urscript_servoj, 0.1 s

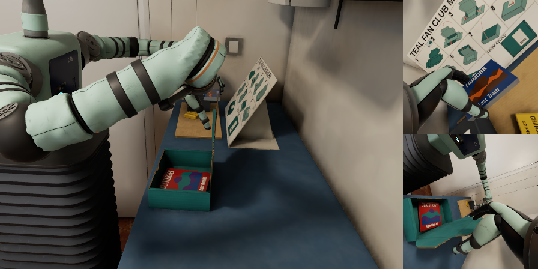R joints 65 69 -30 79 164 -110 -53, 510 -269 1144, 28 31 -91, -41 90 18, 71, tips 13 -2 105, 17 81 106, 3 81 105. L joints 38 80 -30 96 87 -69 47, 538 432 982, -1 0 -100, -100 -3 1, 66, tips 13 1 105, 18 -77 106, 3 -78 105. Torso joints 268. Base. Camera 533 -883 1382, -2 91 -42, 100 4 2
servoj([1.1381, 1.2010, -0.5322, 1.3806, 2.8659, -1.9260, -0.9327]) # right
rq_move(31) # right
set_thumb([0.013, -0.002, 0.105]) # right
set_index([0.017, 0.081, 0.106]) # right
set_middle([0.003, 0.081, 0.105]) # right
servoj([0.6695, 1.3943, -0.5208, 1.6696, 1.5116, -1.2031, 0.8166]) # left
rq_move(47) # left
set_thumb([0.013, 0.001, 0.105]) # left
set_index([0.018, -0.077, 0.106]) # left
set_middle([0.003, -0.078, 0.105]) # left
set_torso([0.268])
set_base([0.000, 0.000, 0.0000])

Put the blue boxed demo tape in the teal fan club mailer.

servoj([1.1373, 1.2016, -0.5317, 1.3807, 2.8666, -1.9262, -0.9334]) # right
rq_move(30) # right
servoj([0.6751, 1.3811, -0.5263, 1.7657, 1.5311, -1.2076, 0.7741]) # left
rq_move(94) # left
set_thumb([0.014, -0.013, 0.106]) # left
set_index([0.017, -0.067, 0.106]) # left
set_middle([0.003, -0.072, 0.105]) # left
set_base([0.000, 0.000, -0.0001])
